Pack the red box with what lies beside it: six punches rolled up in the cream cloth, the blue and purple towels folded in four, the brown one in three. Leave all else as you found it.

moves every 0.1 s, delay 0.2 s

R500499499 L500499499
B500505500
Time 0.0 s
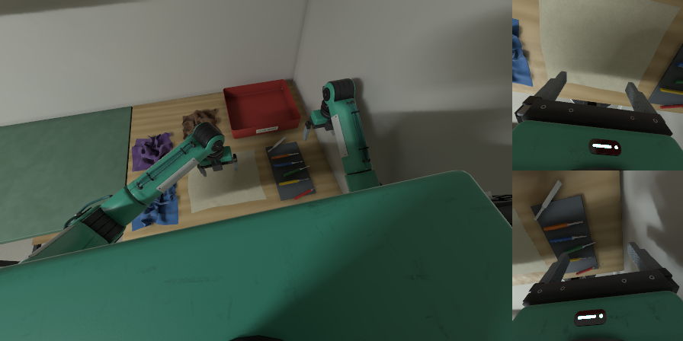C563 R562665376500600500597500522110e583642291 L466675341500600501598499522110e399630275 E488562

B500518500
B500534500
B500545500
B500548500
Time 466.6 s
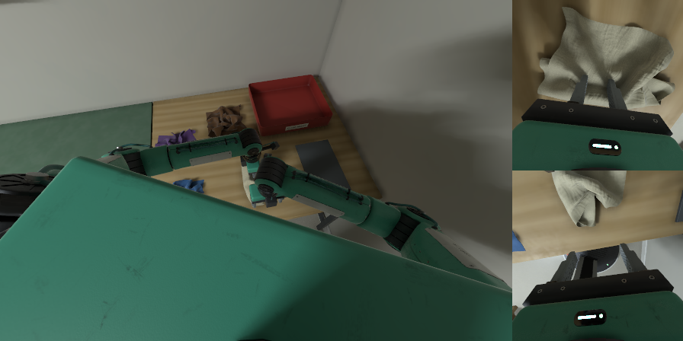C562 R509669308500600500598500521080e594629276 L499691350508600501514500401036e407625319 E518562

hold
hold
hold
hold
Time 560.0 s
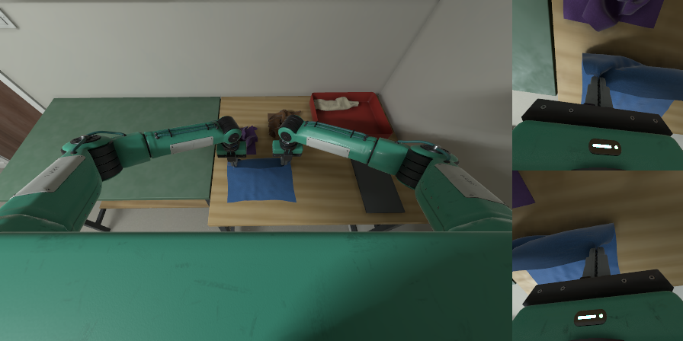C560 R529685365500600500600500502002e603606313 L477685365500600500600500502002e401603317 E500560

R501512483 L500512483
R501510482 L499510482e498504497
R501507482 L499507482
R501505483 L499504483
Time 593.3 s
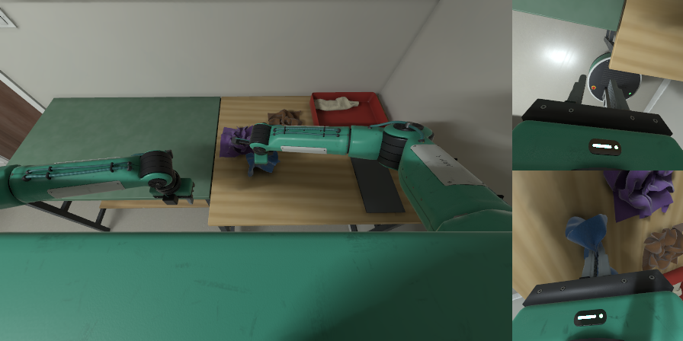C560 R504679367500596529499471596004e589598324 L440661313500600500600500501041e354584283 E500560

R501517485507500500500
R501515486507500500500e500510494
R501516486508500500500
R501515486508500500500
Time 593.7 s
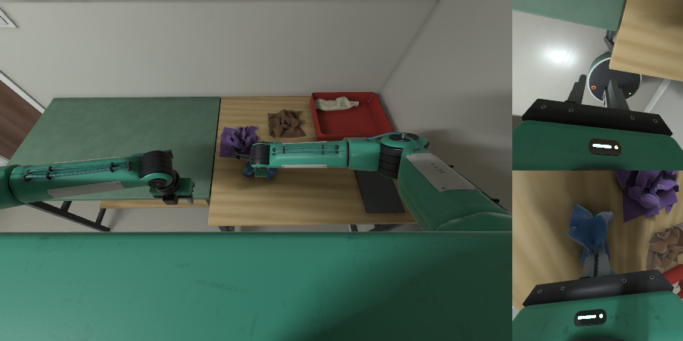C560 R504687361500592539499461592004e590604321 L440661313500600500600500501041e354584283 E500560

R501515486507500500500
R501513487506500500500
R501512486506500500500
R501510487506500500500
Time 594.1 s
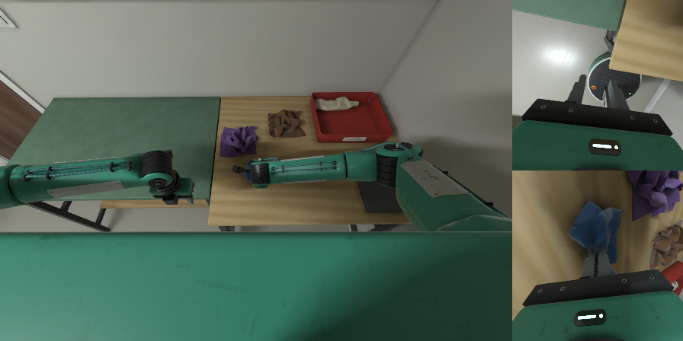C560 R504693356500587548499452587004e590609318 L440661313500600500600500501041e354584283 E500560

R501509488505500500500
R501508490505500500500
R501506491504500500500
R501503494
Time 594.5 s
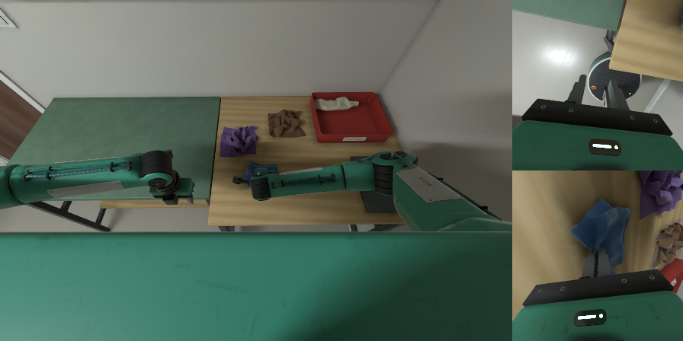C560 R504698351500584555499445584004e589614314 L440661313500600500600500501041e354584283 E500560

hold
hold
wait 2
R501498497501500501510
R501496495501500500520
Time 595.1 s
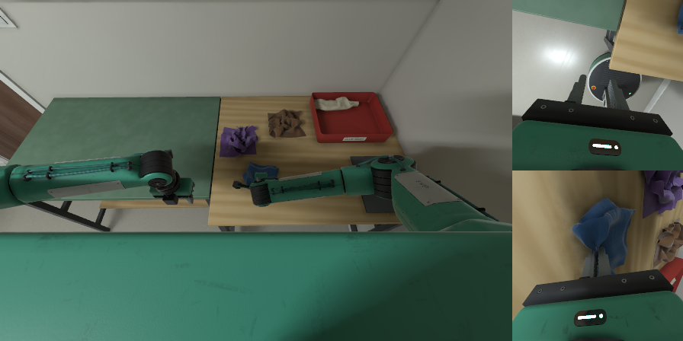C560 R504699349500582557499443582004e589616313 L440661313500600500600500501041e354584283 E500560

R501496493
R500496493500500500511
R501496493
R501496494500500500512
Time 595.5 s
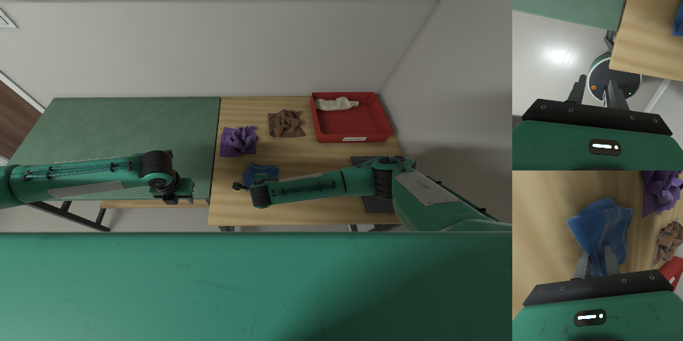C560 R504698347500582557499443582034e589616312 L440661313500600500600500501041e354584283 E500560

R501496494
R501495493
R501493492498500500500e502495503
R502491492496500500500
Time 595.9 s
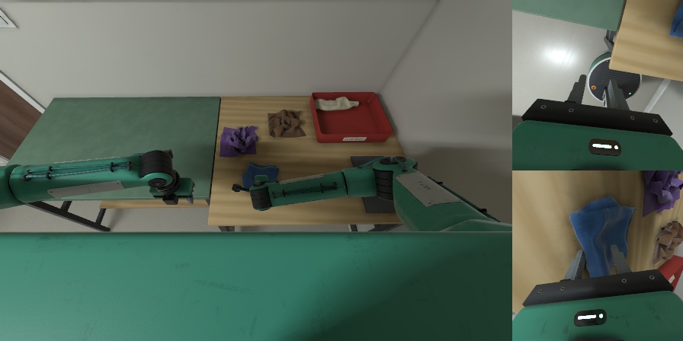C560 R504697345500582557499443582047e590616312 L440661313500600500600500501041e354584283 E500560

R503488491494500500500
R504487489492500500500
R506484490491500501500
R510483491490500500500
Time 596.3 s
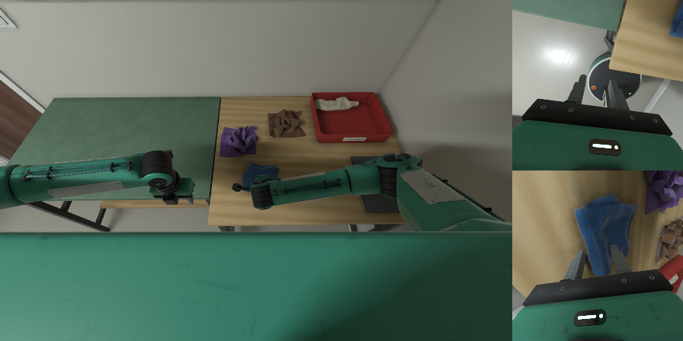C560 R505693341500586552499448586047e592614313 L440661313500600500600500501041e354585283 E500560

R515484493489500500500
R518484496489500500500
R520487500489500500500
R522490502489500500503e518481504
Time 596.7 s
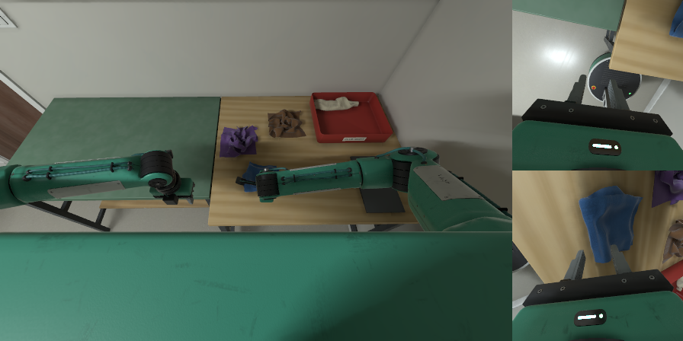C560 R509686338500592538499462592047e598609314 L440661313500600500600500501041e354585283 E500560

R521492504489500500500e516482503
R520493504489500500500
R519495505490500500500
R516496505492500500500
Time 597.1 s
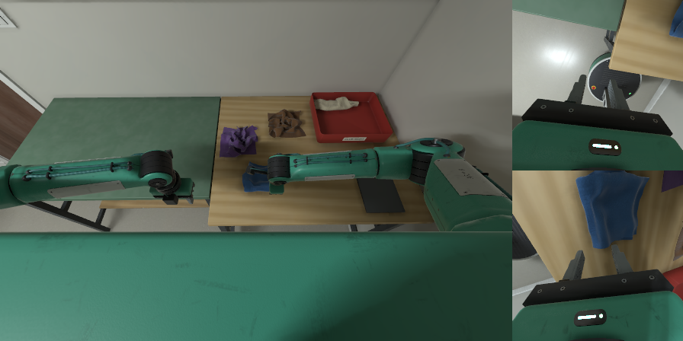C560 R518682340500597523499477597050e605602315 L439661313500600500600500501041e354585283 E500560

R514497504493500500500
R511498503494500500500
R507499502
hold
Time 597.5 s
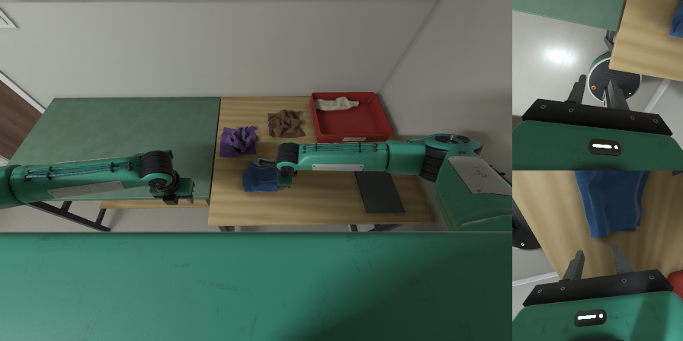C560 R524681342500599511499489599050e610598315 L439661313500600500600500501041e354585283 E500560

hold
hold
L505501503500504500500
R499500499 L511502506501509500500
R498501499500500501500 L514502508501512500500
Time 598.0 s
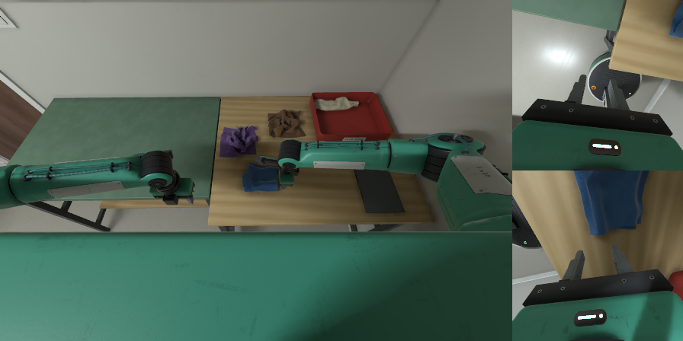C560 R525681342500600509499491600050e611597315 L439661313500600500600500501041e354585283 E500560

R498501500 L515502509501513500500
R498501500500500501500 L516503509502513499500
R497502499 L516503509502513499500
R497502498500500501500 L516504509502514500500
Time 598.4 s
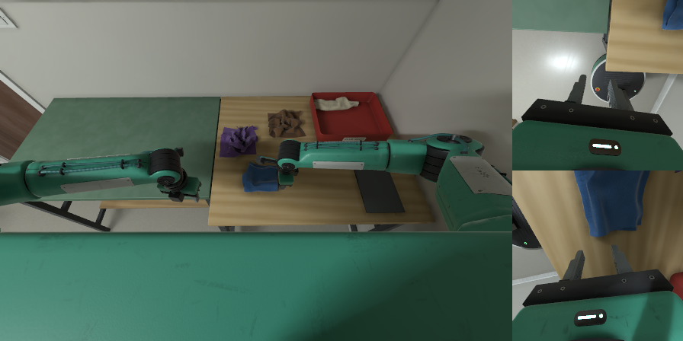C560 R525682342499600509499491600050e611598315 L444662316500600501599500485041e358587288 E500560

R497502499500500502497 L517504510502515500500
R498503500 L518505511501515499500
R498504500500500501500 L518505510501515499500
R497503499500500501500 L518506510502516500500
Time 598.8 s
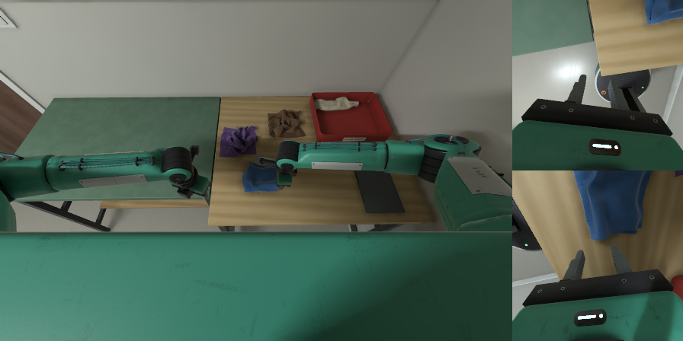C560 R523683342498600509499491600049e610599314 L451664320501600504595500468041e363589294 E500560

R497503499500500502500 L519506510502516499500e516502517
R497503499 L519506511502516499500
R498504499500499502500 L518507510502516500503
R498504499 L519508510502517499500
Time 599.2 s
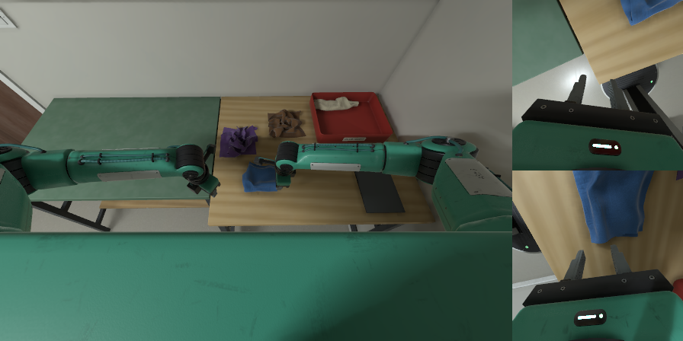C560 R522684342495600509499491600047e609600314 L459667326503600505583500444041e369591301 E500560

R498504499499500501500 L519508510502517499500
R497504499499500502500 L518509510502517499500
R497505500500500502500 L518510509502516500500
R498505499 L518510509502516500500
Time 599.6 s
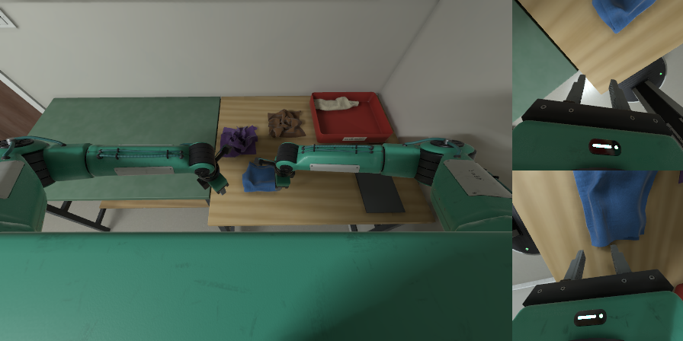C560 R521686342493599508499492600047e609601314 L467671331506600507567501425044e376592307 E500560

R498504499500500501500 L518510509502516499500
R498504499500500502500 L517511508501516499500e516501511
R498504499500500502500 L516512507501516499500e517501511
R499504499 L516512507502516499500e517502510
